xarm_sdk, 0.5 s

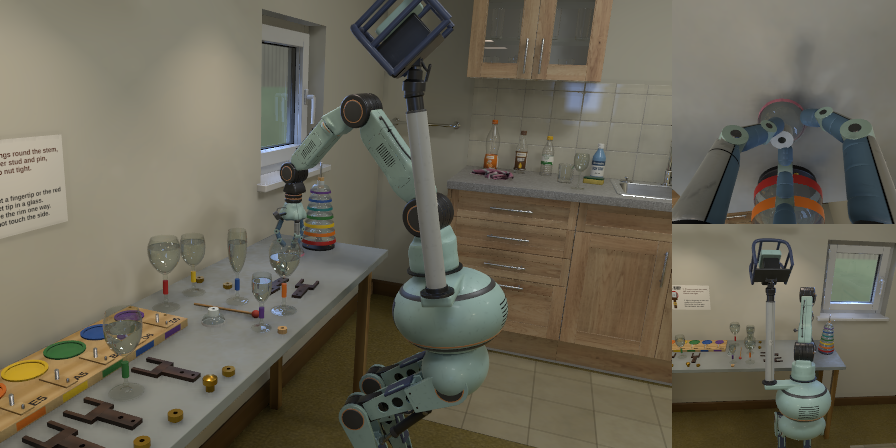R 458 -114 52, 0 1 -100, 75 -67 0, 29, tips 0 -8 147, 25 14 147, -26 17 147. Base. Camera -361 1622 611, 34 -91 -24, -93 -36 4
arm.set_servo_cartesian([457.5, -114.5, 52.4, -179.8, -0.3, 48.3])
arm.set_gripper_position(174)
arm.move_thumb(0.0, -8.5, 146.8)
arm.move_index(24.8, 14.1, 146.5)
arm.move_middle(-25.7, 16.8, 146.9)
base.move(0.0, 0.0, 0.0)

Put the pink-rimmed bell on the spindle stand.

arm.set_servo_cartesian([453.7, -134.2, 152.0, -179.5, -0.3, 53.4])
arm.set_gripper_position(88)
arm.move_thumb(0.0, -3.5, 144.6)
arm.move_index(25.0, 14.2, 147.0)
arm.move_middle(-19.4, 10.0, 144.1)
base.move(0.0, 0.2, 0.0)
